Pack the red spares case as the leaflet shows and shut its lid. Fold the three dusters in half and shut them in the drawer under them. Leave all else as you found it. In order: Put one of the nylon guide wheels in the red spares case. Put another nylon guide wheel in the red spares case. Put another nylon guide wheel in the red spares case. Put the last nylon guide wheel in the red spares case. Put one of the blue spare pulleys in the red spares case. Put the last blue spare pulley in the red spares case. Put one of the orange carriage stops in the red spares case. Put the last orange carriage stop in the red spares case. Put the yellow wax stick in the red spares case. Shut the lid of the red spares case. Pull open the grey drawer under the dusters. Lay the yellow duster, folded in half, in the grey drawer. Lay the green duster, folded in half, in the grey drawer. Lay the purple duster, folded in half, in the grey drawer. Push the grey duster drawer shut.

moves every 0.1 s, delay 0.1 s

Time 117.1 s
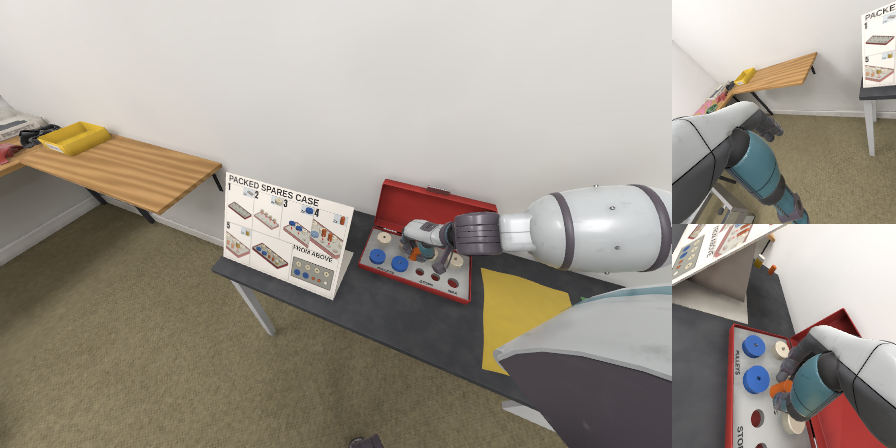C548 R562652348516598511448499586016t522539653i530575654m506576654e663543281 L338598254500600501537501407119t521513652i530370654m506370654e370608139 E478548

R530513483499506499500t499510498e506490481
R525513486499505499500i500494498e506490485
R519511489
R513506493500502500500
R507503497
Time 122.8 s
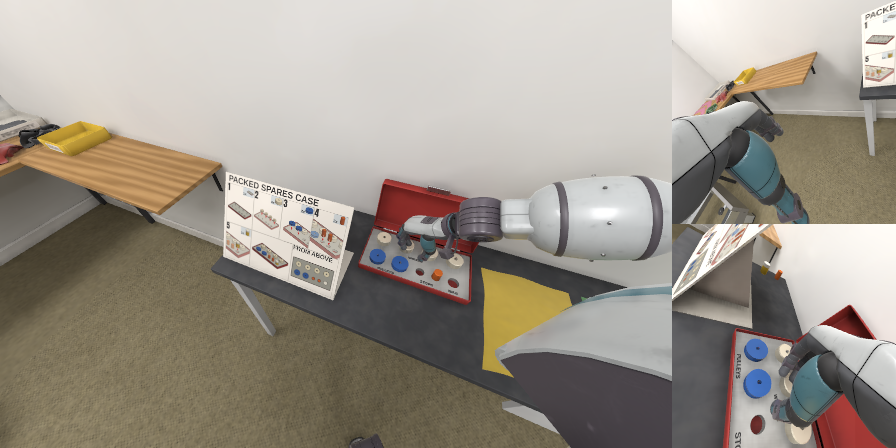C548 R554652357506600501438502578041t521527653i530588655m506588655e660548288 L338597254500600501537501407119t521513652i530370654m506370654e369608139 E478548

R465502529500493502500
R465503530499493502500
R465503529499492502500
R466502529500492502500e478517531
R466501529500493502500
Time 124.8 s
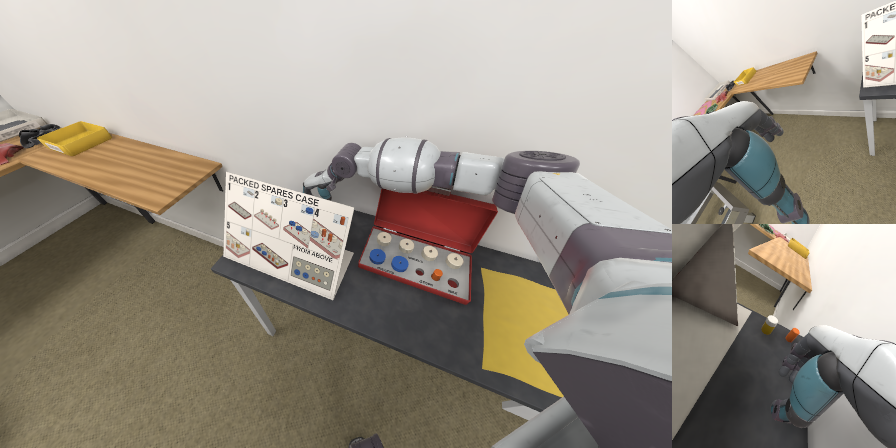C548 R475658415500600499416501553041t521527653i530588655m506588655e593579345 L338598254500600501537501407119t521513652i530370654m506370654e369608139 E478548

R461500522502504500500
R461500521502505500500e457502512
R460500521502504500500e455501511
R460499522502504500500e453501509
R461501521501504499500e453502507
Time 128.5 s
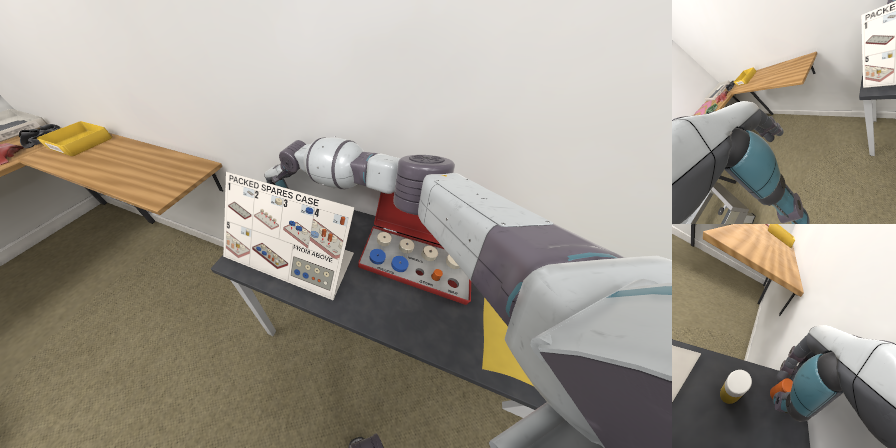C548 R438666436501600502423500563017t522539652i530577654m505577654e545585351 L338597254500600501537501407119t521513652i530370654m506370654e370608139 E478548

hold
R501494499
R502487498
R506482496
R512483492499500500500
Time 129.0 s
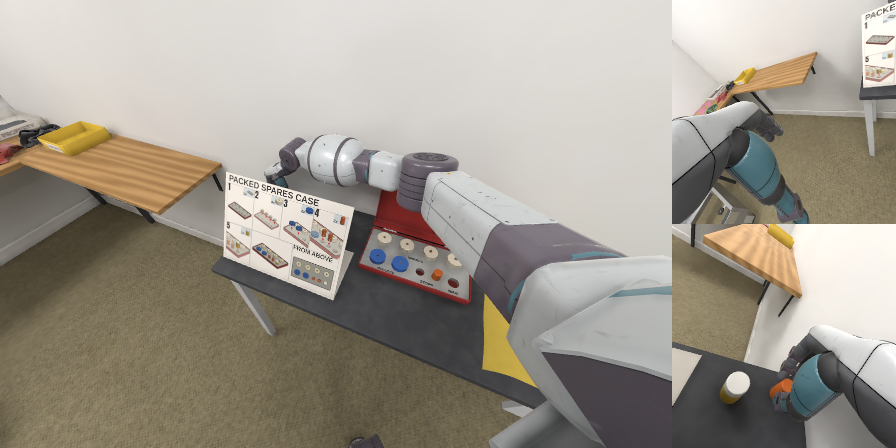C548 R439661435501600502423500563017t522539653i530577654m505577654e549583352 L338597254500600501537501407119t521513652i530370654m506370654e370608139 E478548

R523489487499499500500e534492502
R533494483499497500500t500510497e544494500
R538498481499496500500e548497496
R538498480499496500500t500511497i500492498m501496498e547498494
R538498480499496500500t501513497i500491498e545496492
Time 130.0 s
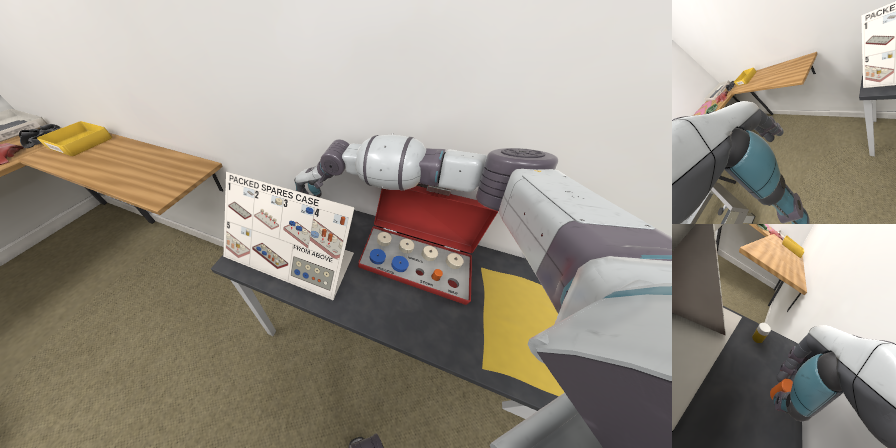C548 R476656415501600503416499554016t521540652i530576654m506576654e594578345 L338597254500600501537501407119t521513652i530370654m506370654e370608139 E478548

R537497479499497500500e538493485
R537497479499497500500e537492484
R537497479498497500500e536491483
R537497479498497500500e535491481
R537497479499497500500e534490480
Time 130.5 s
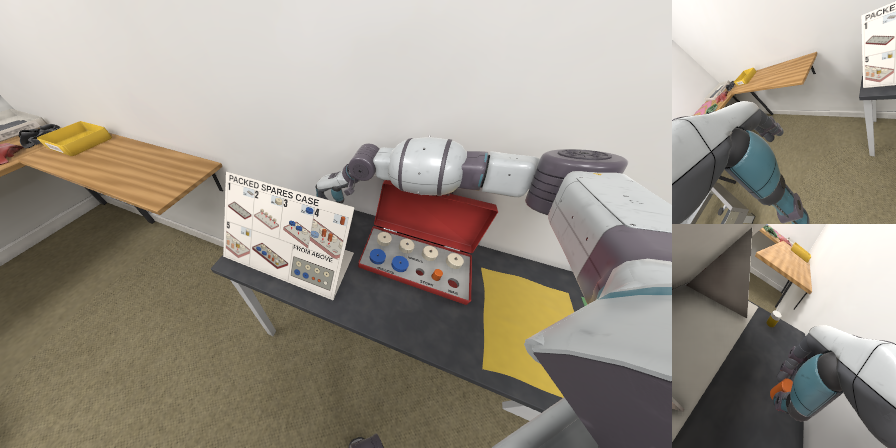C548 R496654404501600502413500550016t521540652i530576654m506576654e614574336 L338597254500600501537501407119t521513652i530370654m506370654e370608139 E478548

R537496479
R536496477499501500500
R534495474499504500500
R532494473499507500500t501512497i500492498m500496499
R531493472499509500500t501513496i500491497m500495498
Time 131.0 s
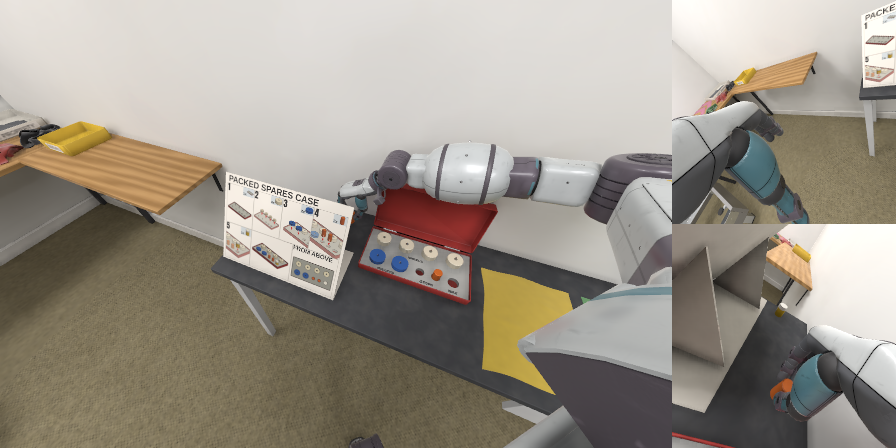C548 R514652391500600502415499553017t521540653i530576654m506576654e632568323 L338598254500600501537501407119t521513652i530370654m506370654e370608139 E478548

R531494471499510499500t501514496i500490497
R531494472500510499500
R531496472500511500500
R531498472499511500500
R531501471499512500500
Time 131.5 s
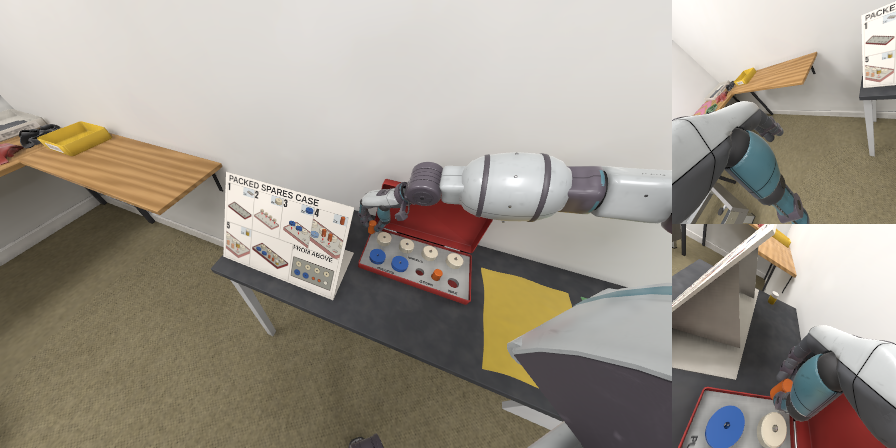C548 R531649376501600502428500569016t521540653i530576654m505576654e648561307 L338598254500600501537501407119t521513652i530370654m506370654e370608139 E478548

R531501471500512500500
R531501471500512500500
R531501471499511500500
R531502471499511499500
R531502471499512499500
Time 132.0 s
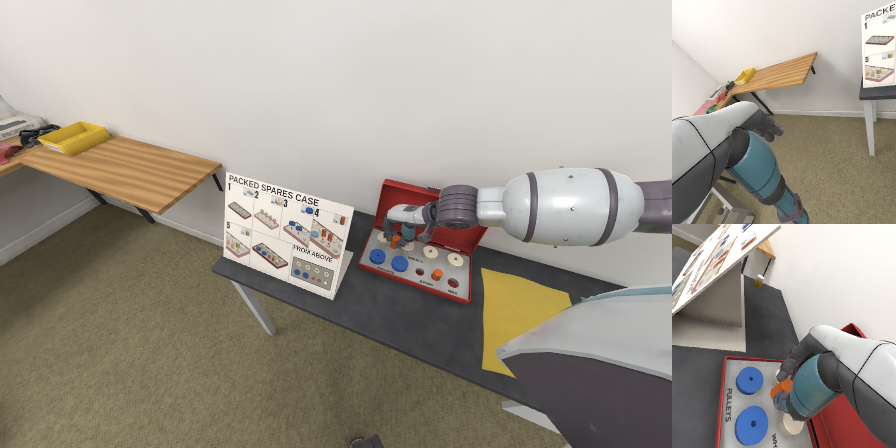C548 R548650360501600501445500583016t521540653i530576654m505576654e658551291 L338597254500600501537501407119t521513652i530370654m506370654e370608139 E478548

R530506472500512500500t501513496i499491497
R529511475500510500500t501514496
R525514479499508499500t501512497i500492498
R521515484499507499500t501510498i500493498m501496499e505495488
R515514488500505500500t501509498
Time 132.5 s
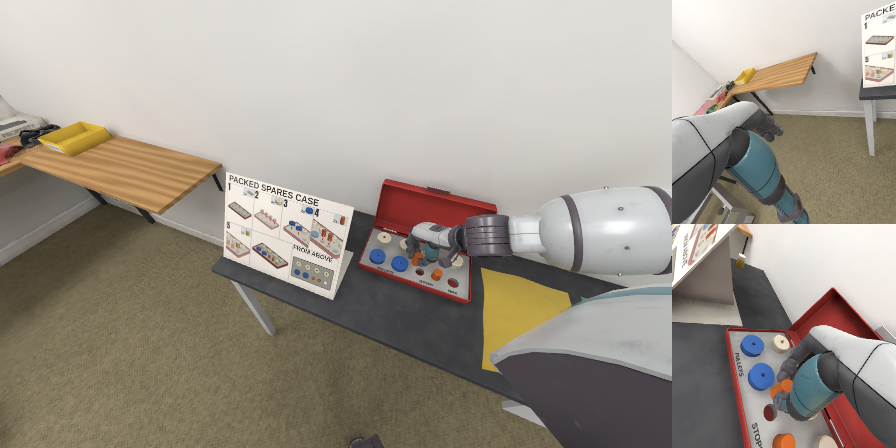C548 R563656348501600501461500592017t521539653i530576654m506576654e663543281 L338598254500600501537501407119t521513652i530370654m506370654e370608139 E478548

R511510492500504500500
R506505495t501510497i500494498
hold
R500500500
hold
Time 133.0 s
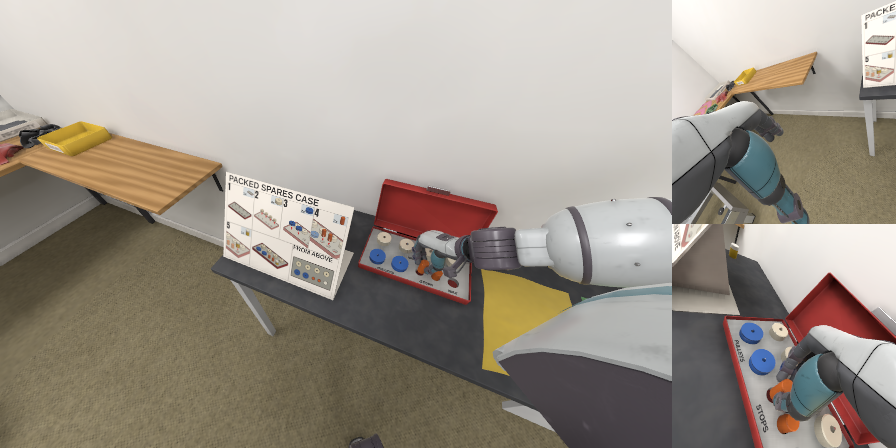C548 R566658345501600501464500593017t521539653i530576654m506576655e663542279 L338597254500600501537501407119t521513652i530370654m506370654e370608139 E478548

R500501500
R499502500501500499500
R499504500
R498505500501500499500
R499505500502500499500
R500505500
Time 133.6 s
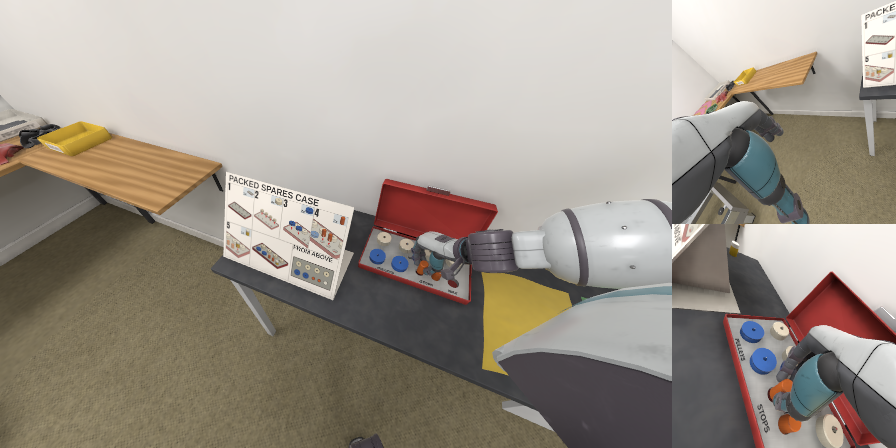C548 R565660345503600502464499593017t521539653i530576654m506576655e663544281 L338597254500600501537501407119t521513652i530370654m506370654e370608139 E478548

R500505500
R500505500
R500505500
R500505500
R500505500
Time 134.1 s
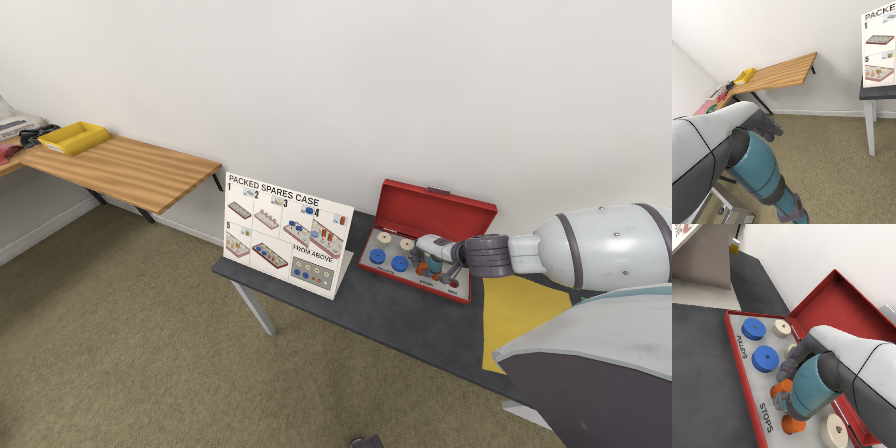C548 R565663345503600503464498593017t521539653i530576654m506576655e662545282 L338597254500600501537501407119t521513652i530370654m506370654e369608139 E478548

R500505500
R500505500
R500505500
R500505500t502511497i499493498m500496498
R500500500t502513497i499492498m500495498
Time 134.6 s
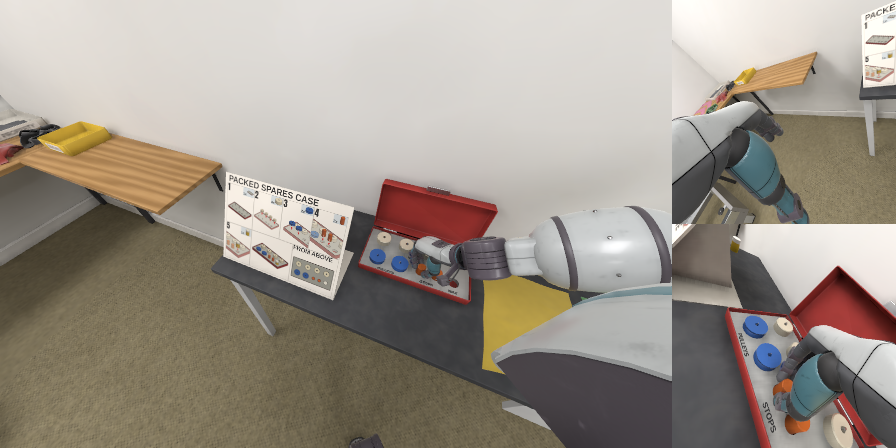C548 R565665346503600503464498593017t521539653i530576654m506576654e662546283 L338597254500600501537501407119t521513652i530370654m506370654e370608139 E478548

hold
hold
hold
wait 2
Rt501508498i500495498m500497499
Rt500501500i500499500m500499500
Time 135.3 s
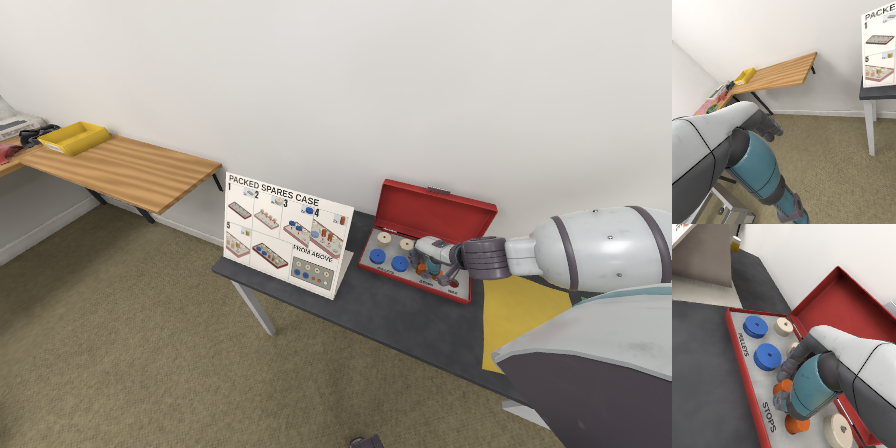C548 R565664346503600503464498593017t522539653i530576655m506576654e662546283 L338597254500600501537501407119t521513652i530370654m506370654e370608139 E478548

Rt500499500i500501500m500501500
hold
Rt500499500i500501500m500501500
Ri500501500m500501500
Rt500496500i500505500m500505500
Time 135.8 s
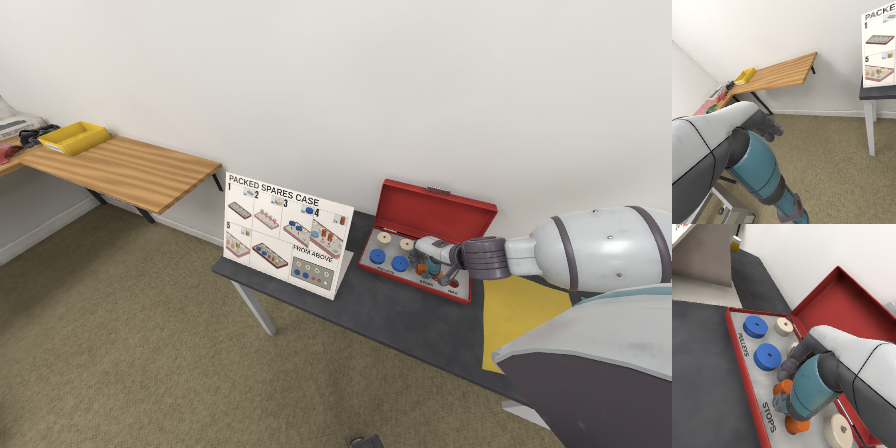C548 R565665345503600503464498593021t521537653i530578655m506578655e662546283 L338597254500600501537501407119t521513652i530370654m506370654e370608139 E478548

Rt500492500i500509500m500509500
Rt500493500i500507500
Rt500497500m500503500
hold
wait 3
R501493500t500498500i500502500m500503500
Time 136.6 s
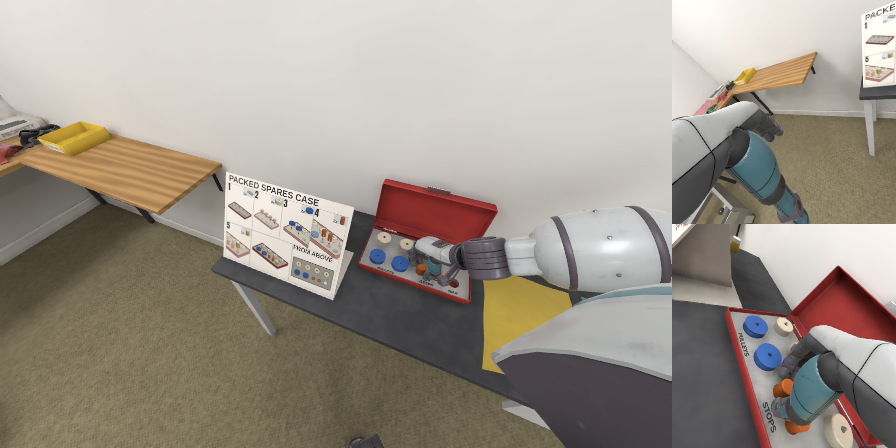C548 R565665345503600503464498593035t521530653i530586655m506585654e662546283 L338597254500600501537501407119t521513652i530370654m506370654e369608139 E478548

R500486500t500497500i500503500
R499479501i500502500
R496477504499498500500
R487482512499493500500
R478490521499487501500
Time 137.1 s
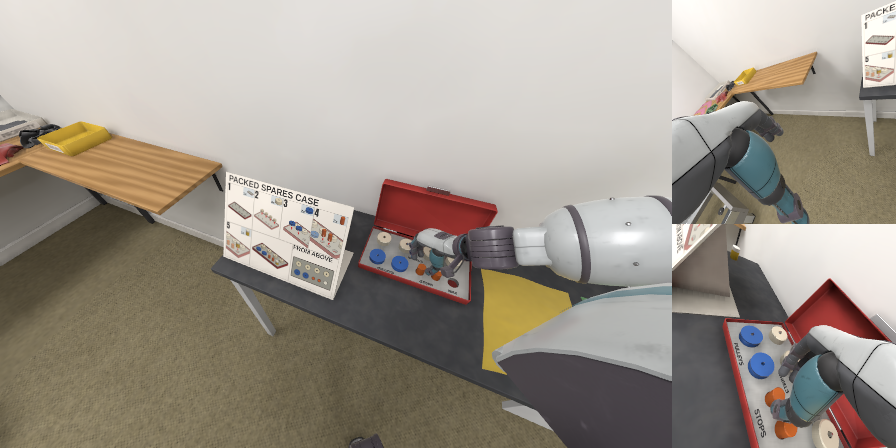C548 R563655348503600503460499592040t521528653i530588655m506588654e663543281 L338597254500600501537501407119t521513652i530370654m506370654e369608139 E478548

R472495527498484501500
R471496529498485501500
R469498528499487501500
R468499528500488501500
R467500528500489501500
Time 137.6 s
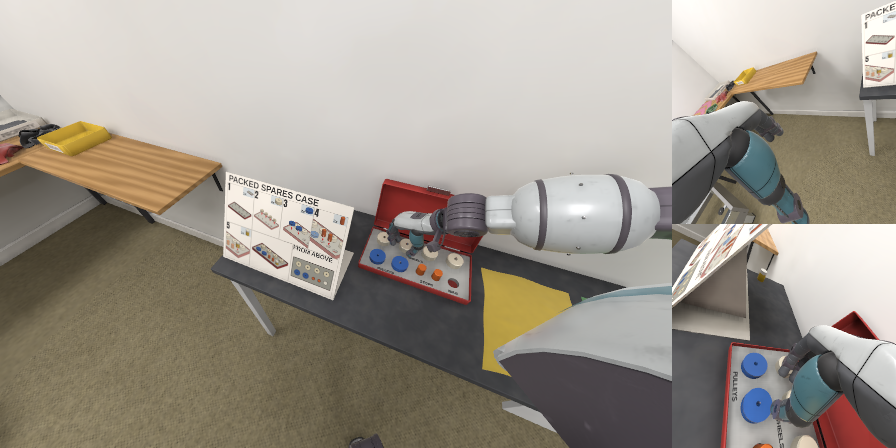C548 R546653362502600501437500578040t521528653i530588655m506588654e657553294 L338597254500600501537501407119t521513652i530370654m506370654e369608139 E478548

R467501529499490501500
R467502530500491501500
R466502530500491501500e476517532
R466503530500491501500
R466502530500491501500
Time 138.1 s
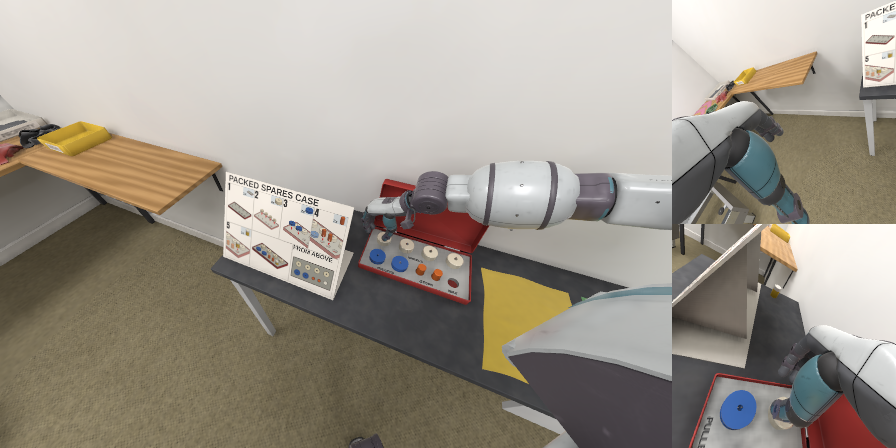C548 R528654378500600500424500565040t521528653i530588655m506588654e644564311 L338597254500600501537501407119t521513652i530370654m506370654e369608139 E478548

R467504528500490500500
R467504529501489500500
R466505530501488500500
R466505529500488500500
R464502524500490500500e465509527
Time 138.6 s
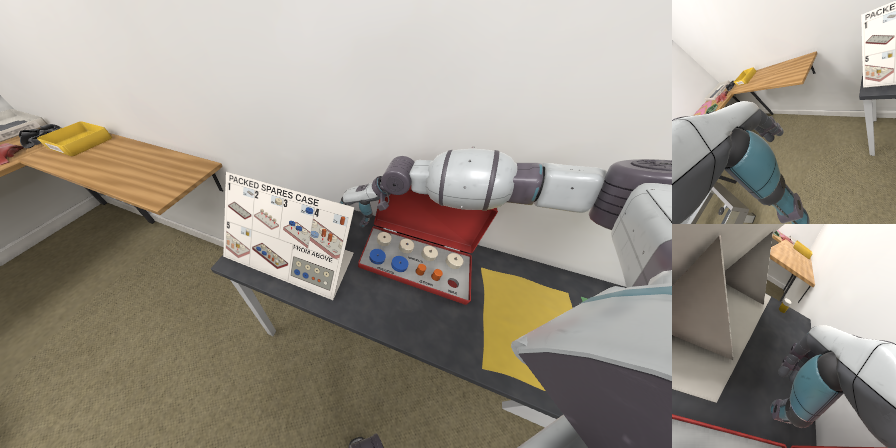C548 R510657394501600499412501547040t521528653i530588655m506588654e627572326 L338597254500600501537501407119t521513652i530370654m506370654e369608139 E478548

R461501519500493501500e465508525
R458499517501494501500
R458501515500494500500
R458499515500494500500
R458499515500494501500
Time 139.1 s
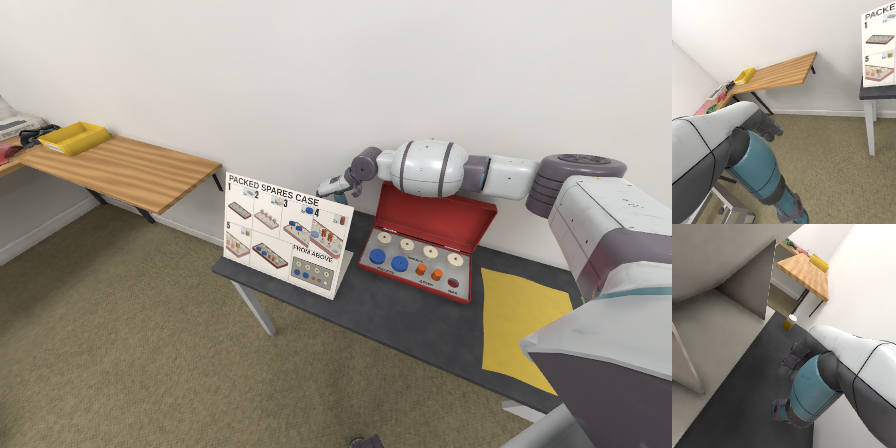C548 R488657403500600498407501536040t521528653i530588655m506588654e607578339 L338597254500600501537501407119t521513652i530370654m506370654e369608139 E478548

R458500515500494500500
R458500514500495500500e458505517
R457499513500495500500e458503516
R457499512501495501500e457504514
R457501511500496501500
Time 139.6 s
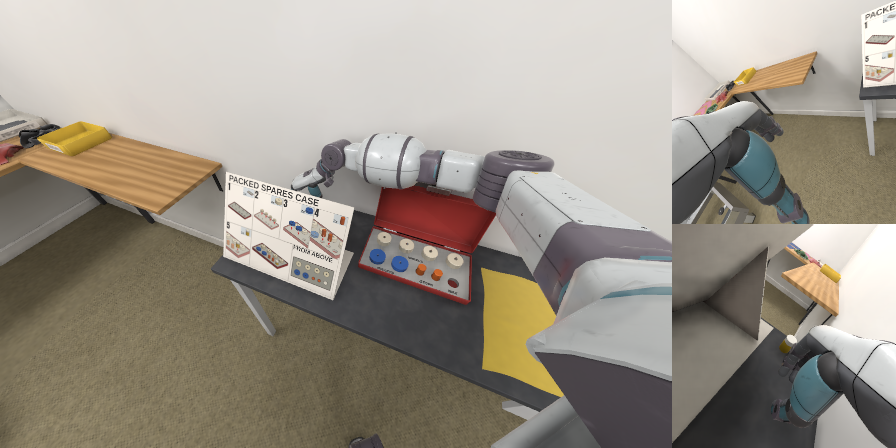C548 R465657410500600497403501526040t521528653i530588655m506588654e584581348 L338597254500600501537501407119t521513652i530370654m506370654e369608139 E478548

R457499511500496500500
R456500509500496500500
R456500509501496500500
R462499508501497500500
R468499507500498500500e464499503
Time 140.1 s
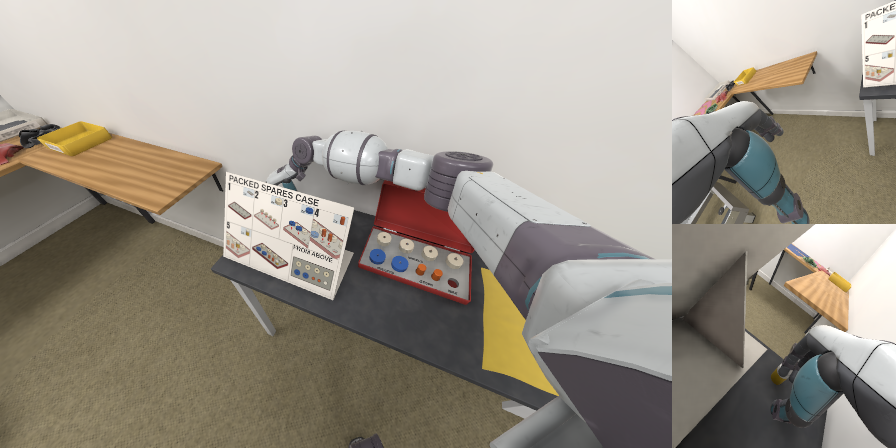C548 R442656415500600496402501518040t521528653i530588655m506588654e559584351 L338598254500600501537501407119t521513652i530370654m506370654e370608139 E478548

R476500506500498500500e472498502
R483500504e480499501
R492500502e491500499
Re498499499
hold
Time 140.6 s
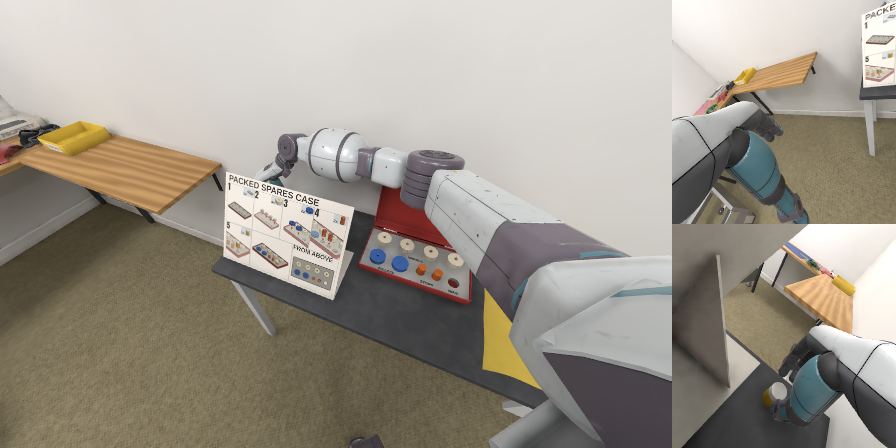C548 R434656417500600496401501517040t521528653i530588655m506588654e549583352 L338597254500600501537501407119t521513652i530370654m506370654e370608139 E478548

hold
hold
hold
R499503499t500497500i500503500m500503500
R498506499500500501500i500504500m500504500
R497509499i500503500
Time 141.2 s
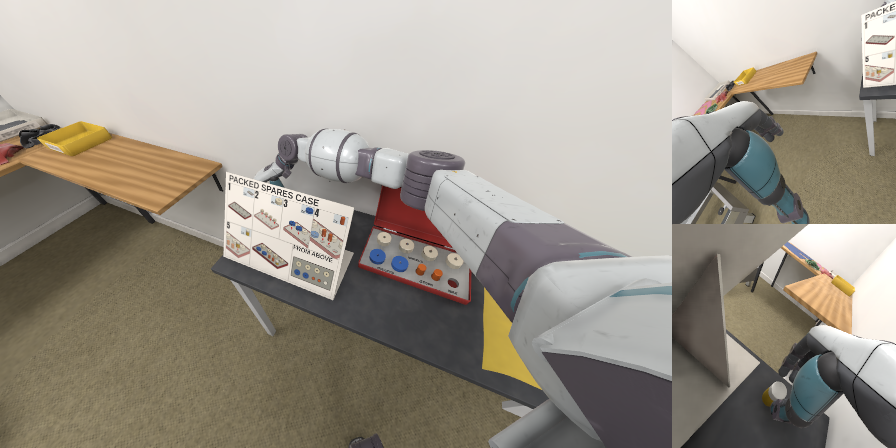C548 R434657417500600496401500517043t521526653i530590655m506590655e549584352 L338598254500600501537501407119t521513652i530370654m506370654e370608139 E478548

R498512499
R499513499
R500513499
R500510500
R500508500
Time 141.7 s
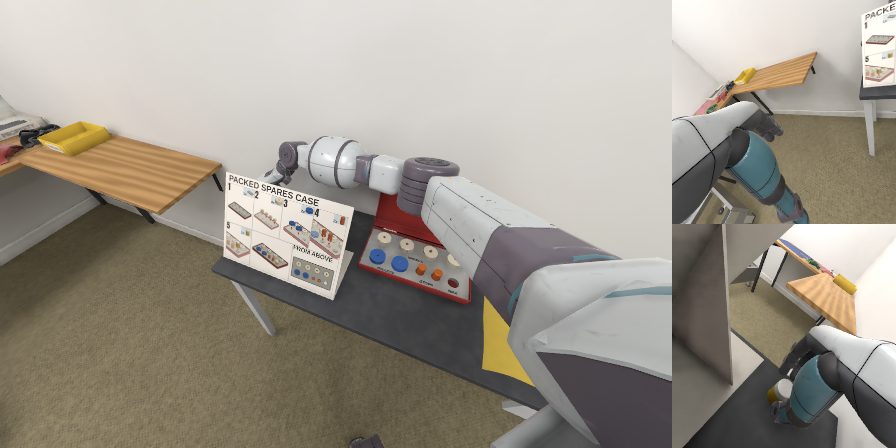C548 R433663417499600496401500517047t521525653i530592655m505592655e547588350 L338598254500600501537501407119t521513652i530370654m506370654e370608139 E478548

hold
hold
hold
Rt500504500i500496500m500496500
Rt500508500i500493500m500493500
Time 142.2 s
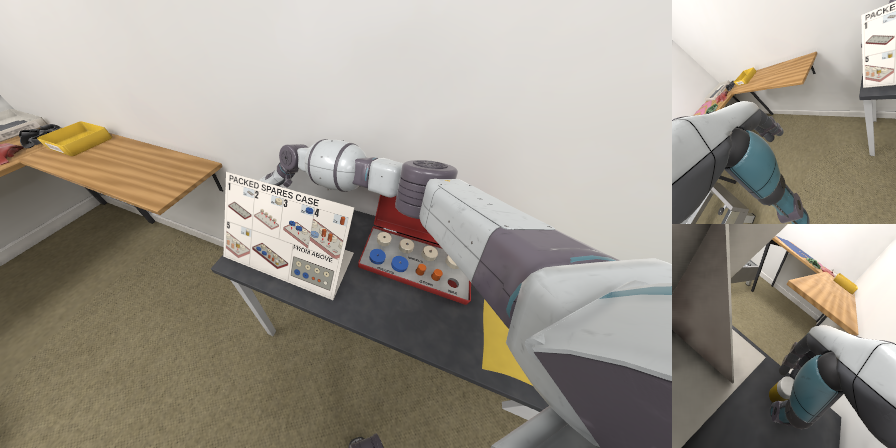C548 R433665417499600496401500517045t521525653i530591655m505591655e547588350 L338598254500600501537501407119t521513652i530370654m506370654e370608139 E478548

Rt500511500i500490500m500490500
Rt500511500i500489500m500489500
Rt500510500m500489500
Rt500498500i500499500m500499500
Rt501504498i500496498m501499498
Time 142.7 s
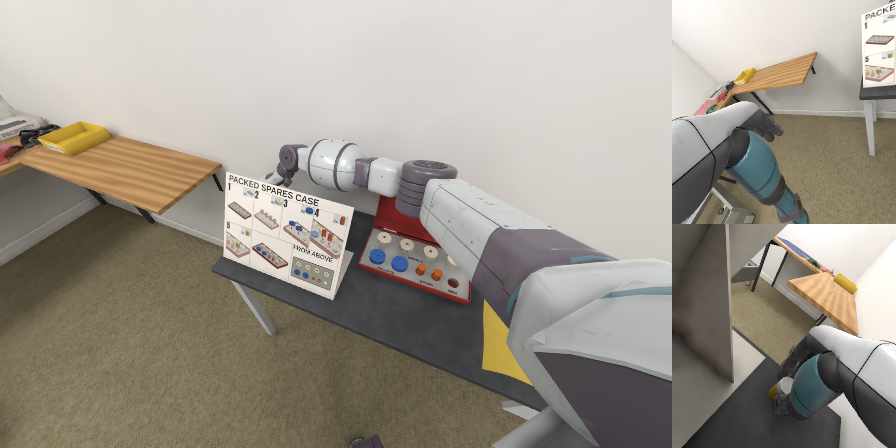C548 R433665417499600496401500517025t521535654i530580655m505580656e547588350 L338598254500600501537501407119t521513652i530370654m506370654e369608139 E478548

R500501500t501511496i500493497m501498497
Rt502517495i500490497m500496498
Rt501513497i499493498
Rt501510498i499494499
Rt501509498
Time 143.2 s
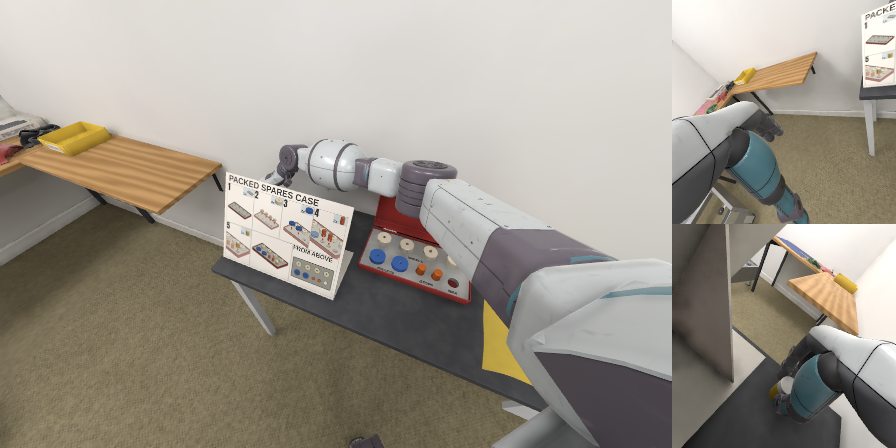C548 R433665417499600496401500517024t521536653i530579654m505581654e547588350 L338598254500600501537501407119t521513652i530370654m506370654e370608139 E478548

hold
hold
R501494501
R503488501
R509483500
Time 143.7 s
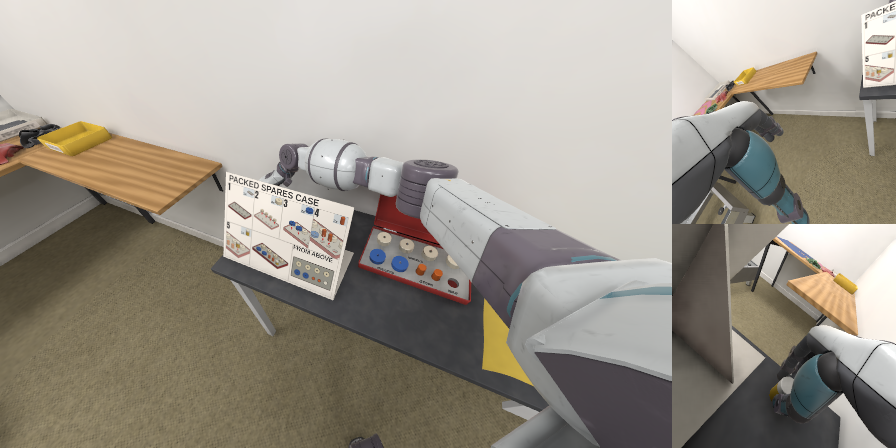C548 R434662417499600496401500517024t521536653i530579655m505581654e548587350 L338598254500600501537501407119t521513652i530370654m506370654e370608139 E478548

R516485498500501500500e522489504
R527489496500502500500
R536494493500503500500t501510498i500493498
R542498491500504500500t501512497i500492498
R542497491499504500500t501514496i500491497
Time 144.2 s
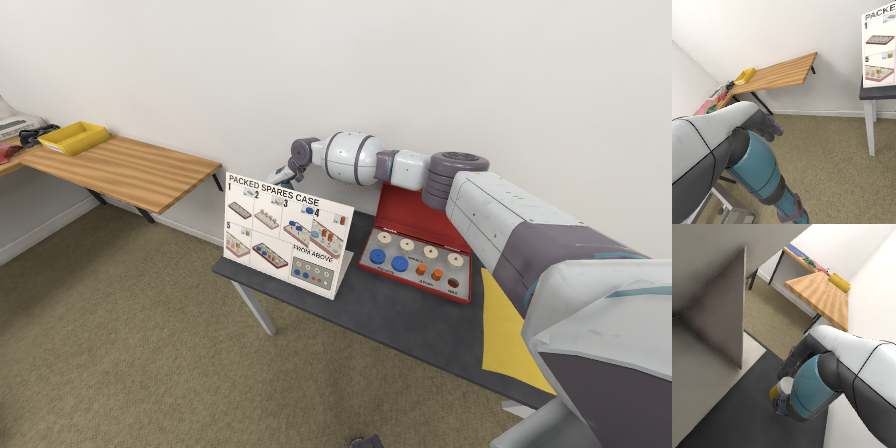C548 R449658414499600497402500521024t521536653i530579655m505581654e567583350 L338598254500600501537501407119t521513652i530370654m506370654e370608139 E478548

R541496491499503500500i500490497m501495499e544493494
R540497490499503500500t501515496m501494498
R540497490499504500500i499490497
R540497489499505500500
R541497487500505500500
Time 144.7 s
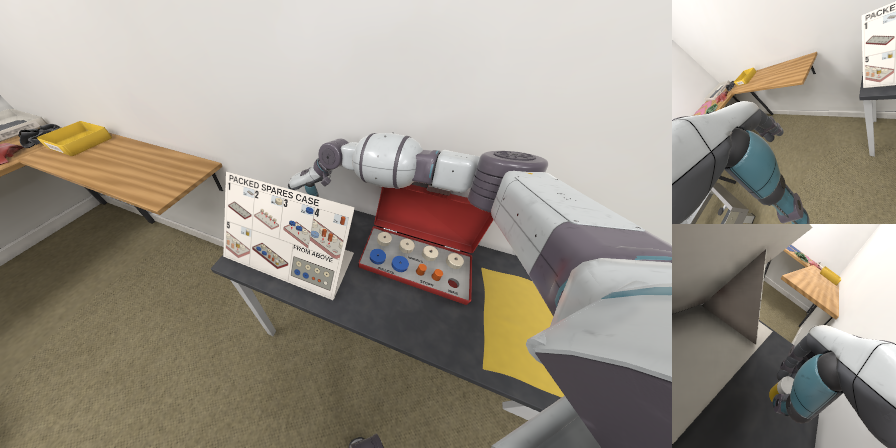C548 R471655409499600497404500529023t521536653i530579654m506580654e591580345 L338597254500600501537501407119t521513652i530370654m506370654e370608139 E478548

R540497486500505500500
R539496486499505500500e538489485
R539496486499505500500e537487484
R539496486499506500500
R540497485499506500500
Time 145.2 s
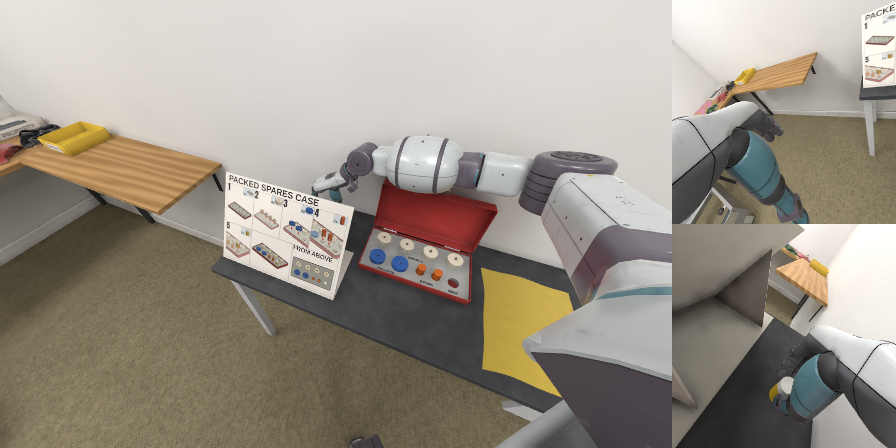C548 R492654401498600497408499538023t521536653i530579654m506580654e612575336 L338598254500600501537501407119t521513652i530370654m506370654e370608139 E478548

R539496485499505500500
R538496484499505499500
R535495480500508499500
R533494475500510500500
R531493472499510500500
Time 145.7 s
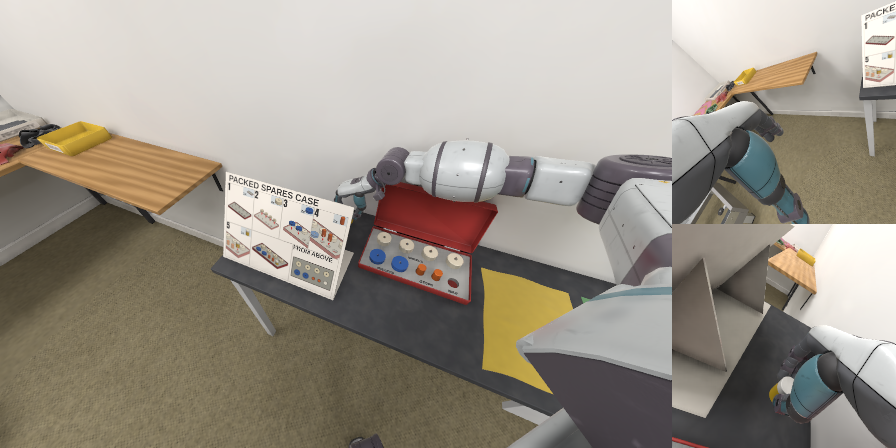C548 R512651391498600498414500551023t521536653i530579654m506580654e631569323 L338597254500600501537501407119t521513652i530370654m506370654e370608139 E478548

R531492472499510500500
R531493473500510500500
R531494473500511500500
R532497474499510500500
R534499475499510500500
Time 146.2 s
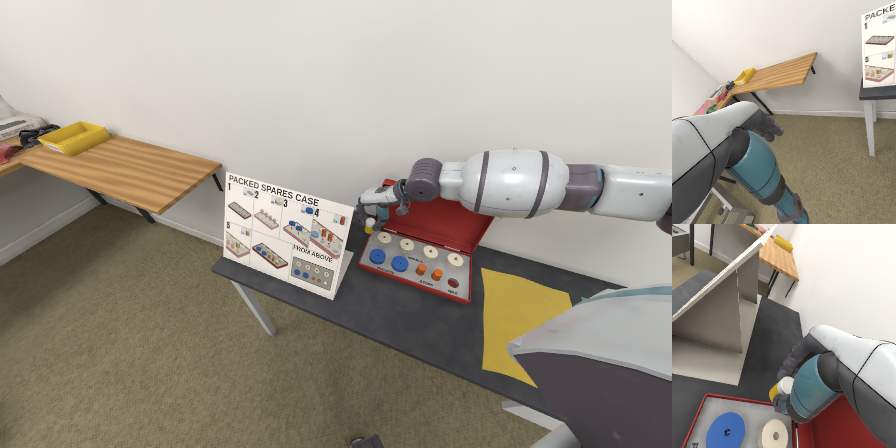C548 R529648376497600498425499567023t521536653i530579654m506580654e647561308 L338597254500600501537501407119t521513652i530370654m506370654e370608139 E478548

R535500476499510500500
R534499476500509499500
R534500476500509499500
R535500476499510500500
R535500476499510500500
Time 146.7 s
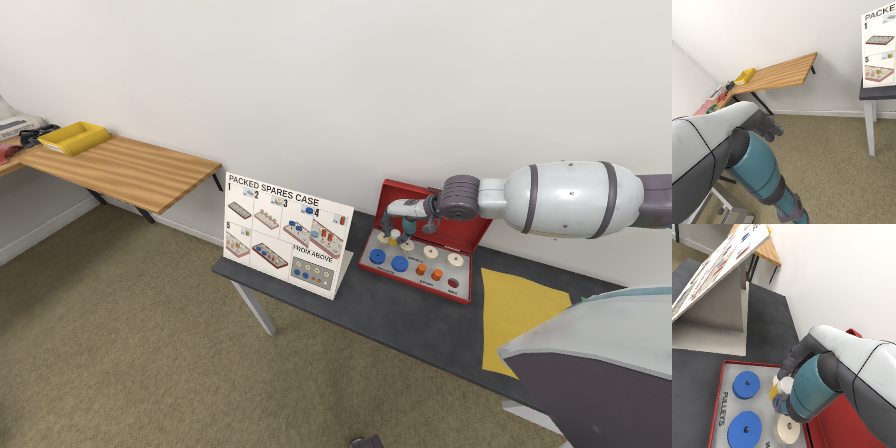C548 R548648363497600499439499579023t521536653i530579654m506580654e658550291 L338597254500600501537501407119t521513652i530370654m506370654e370608139 E478548

R535500476499510500500t502513497i500491498m500495499
R534499476500509500500t501510498i500493498m500496499e513478467
R534499476500509500500t501511498i500492498m500495499
R534500476500510499500t501510498i499493498
R535501475499510499500
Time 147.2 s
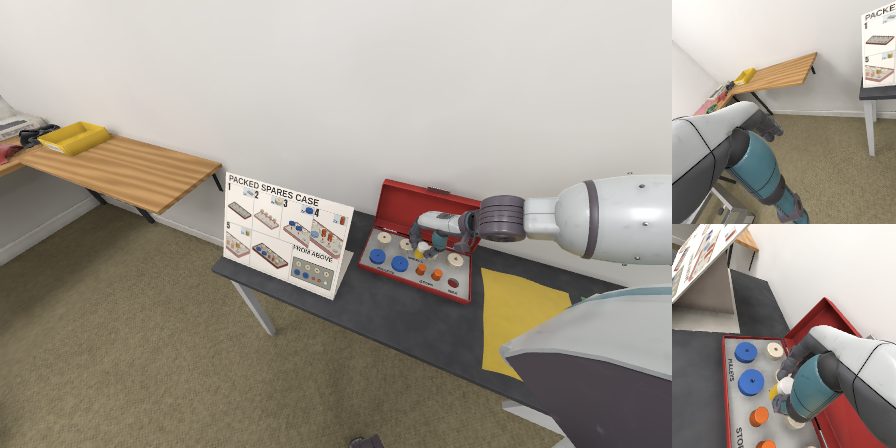C548 R567648350497600499454499589023t521536653i530579654m505580655e665537273 L338597254500600501537501407119t521513652i530370654m506370654e370608139 E478548

R535501477499509500500t501511497m500496498
R535502478500509500500
R534504478500509500500
R532506479499508500500e504489469
R523513485499507499500
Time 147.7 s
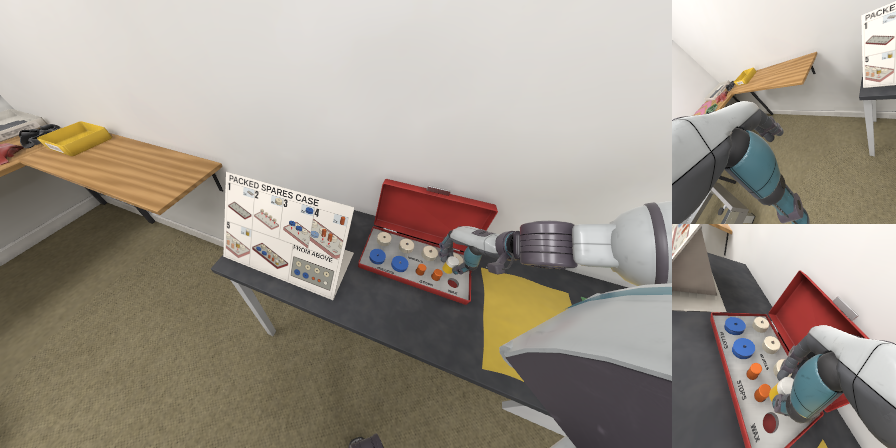C548 R585649338496600499470500595023t521536653i530579654m505580654e668528255 L338598254500600501537501407119t521513652i530370654m506370654e370608139 E478548

R513520491500506499500
R506521496500504499500t501512497m501496499
R504516498500502500500t501511497
R501508499499501500500
hold
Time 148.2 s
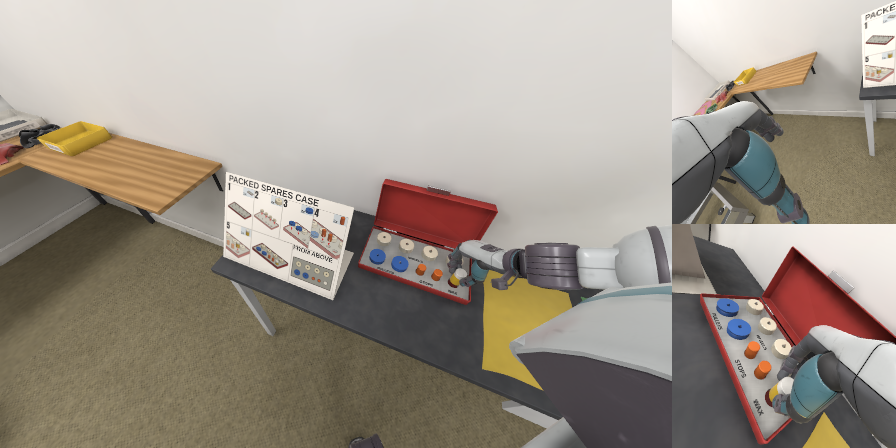C548 R589658335497600499476500597024t521536653i530579654m506580654e669532255 L338598254500600501537501407119t521513652i530370654m506370654e369608139 E478548

hold
hold
R500501500
R500503500
R500504501
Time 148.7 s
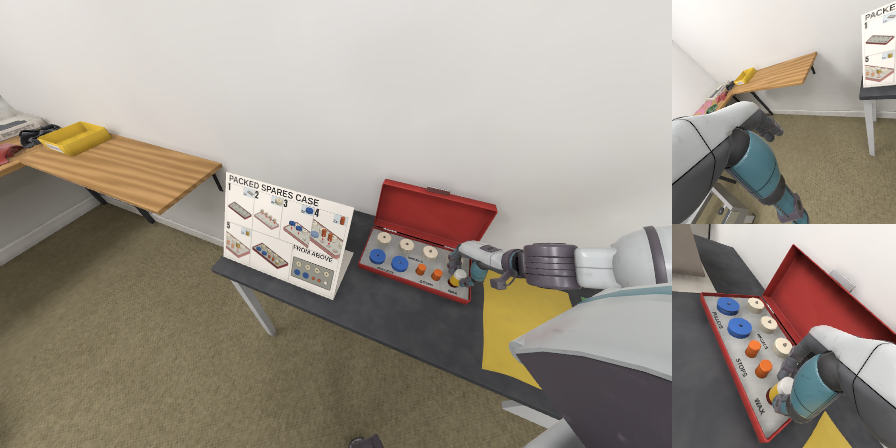C548 R589658336497600499476501597024t521536653i530579654m506580654e669532255 L338598254500600501537501407119t521513652i530370654m506370654e370608139 E478548

R500504501501500500500
R499504501
R499505500
R500505500
R500505500
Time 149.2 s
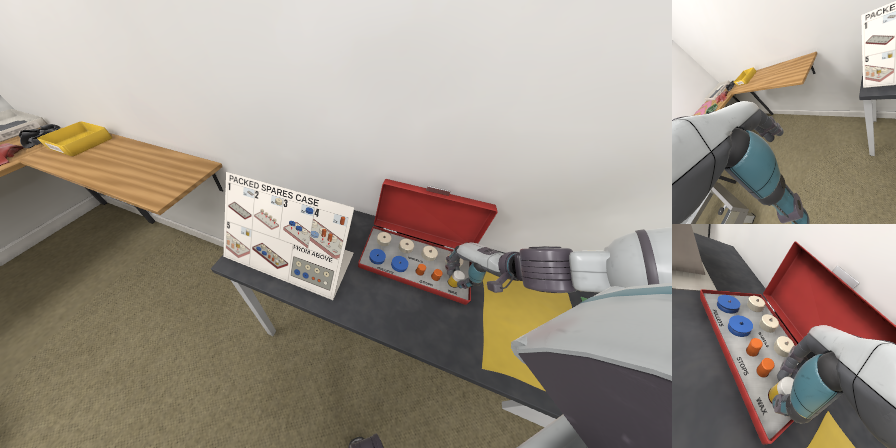C548 R589661336497600500476500597024t521536653i530579654m506580654e669534257 L338598254500600501537501407119t521513652i530370654m506370654e370608139 E478548

R500505500
R500505500
R500505500
R500505500
R500505500
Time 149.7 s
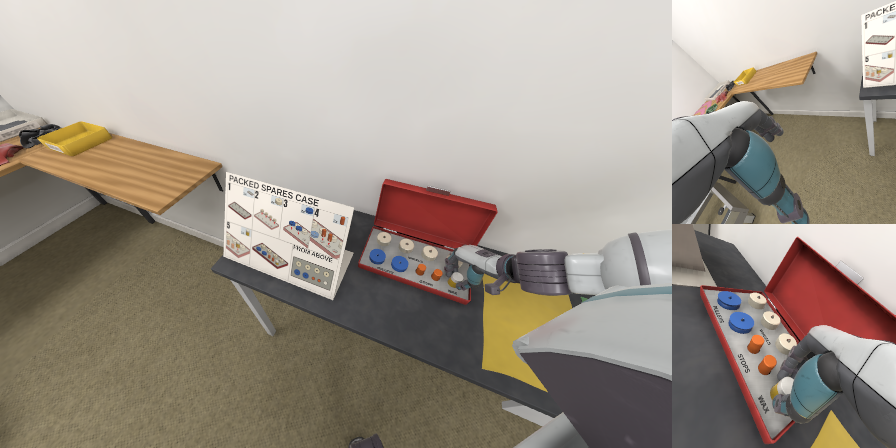C548 R589664336497600500476500597024t521536653i530579654m506580654e668535259 L338598254500600501537501407119t521513652i530370654m506370654e370608139 E478548

R500504500
R500505500t501512497i500493498
Rt501513497i500492498
R501499500t502515496i500491497m500495498
hold
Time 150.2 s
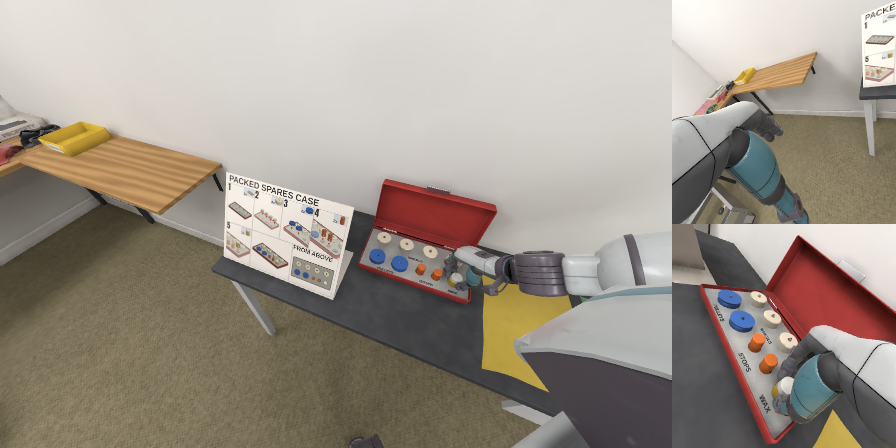C548 R589664336497600500477500597023t521536653i530578654m506580654e668536259 L338598254500600501537501407119t521513652i530370654m506370654e370608139 E478548

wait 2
R500500500
hold
Rt501508498i500496499m500497499
Rt500499500i500499500m500499500
Ri500501500m500501500
hold
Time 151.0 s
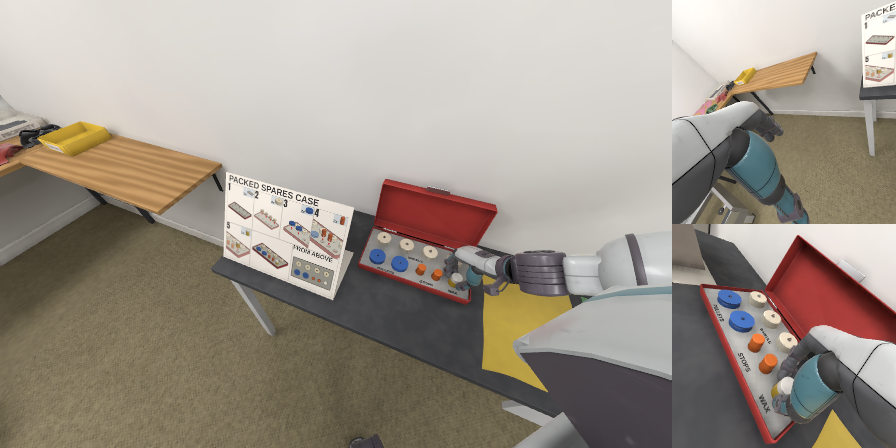C548 R589664336497600500476500597026t521534653i530579654m505581654e668536259 L338598254500600501537501407119t521513652i530370654m506370654e370608139 E478548

Rt500500499i500501500m500502500
Rt500499500i500501500
Rt500495500i500506500m500506500
Rt500493501i500509500m500506500
Rt500495500i499507500
Rt500498500
Rm501501500
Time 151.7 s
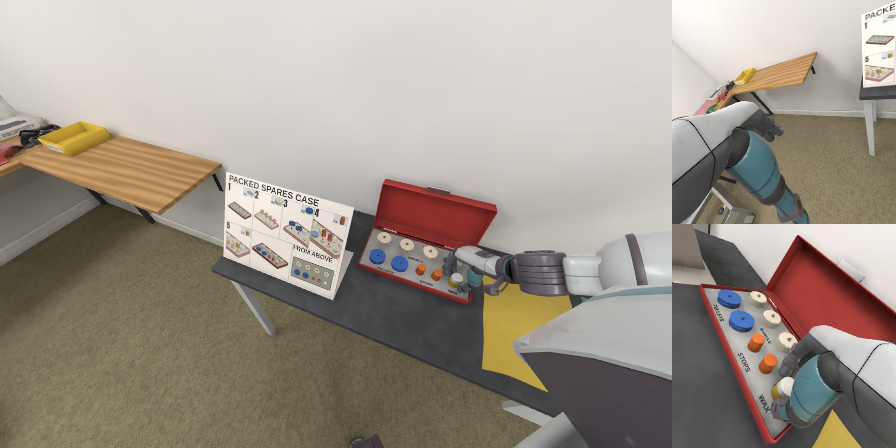C548 R589664336497600500477500597040t521528653i529588654m506588654e668536259 L338598254500600501537501407119t521513652i530370654m506370654e370608139 E478548

hold
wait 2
R500494500
R500487500
R500479499
R499474500
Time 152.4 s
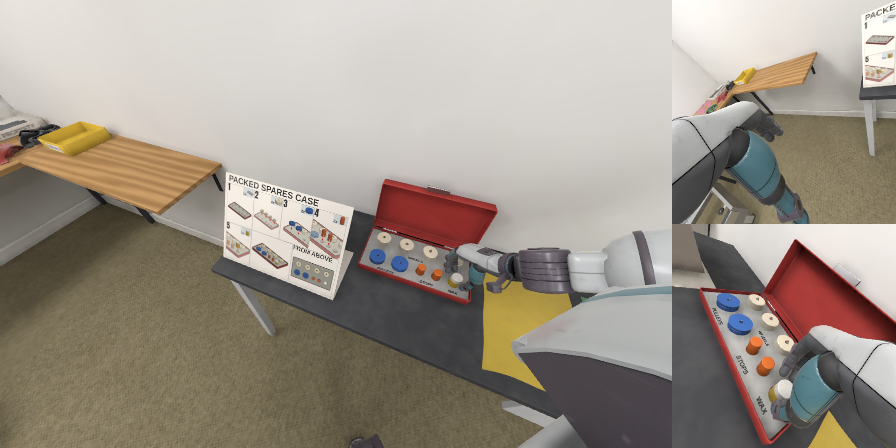C548 R589659336497600500477500597041t521528653i529588654m506588654e669532256 L338598254500600501537501407119t521513652i530370654m506370654e369608139 E478548

R496473504501496498500
R492475509501492496500
R490478513502490495500
R489480515503488495500
R488481515503487495500
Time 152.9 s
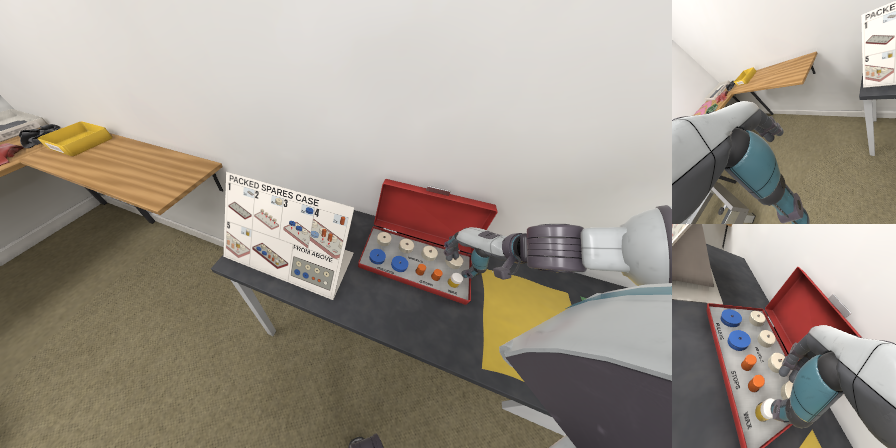C548 R585646341504600503463499593041t521528653i529588654m506588654e668526256 L338598254500600501537501407119t521513652i530370654m506370654e370608139 E478548

R488481515503488494500
R488481515504488494500
R488481515504487494500e498499508
R488481515503487494500
R488482515503488495500
